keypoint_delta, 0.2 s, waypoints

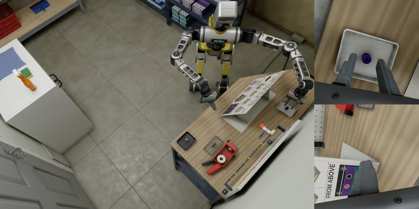R 251 1423 696, 44 74 -51, -80 58 16, 0. L 774 1494 723, -16 96 -21, -77 0 63, 36. Base. Camera 1544, -9 88 46, 99 10 0

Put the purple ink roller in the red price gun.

R500500500503497499496503501 L500516501499500500499500500 B500500500
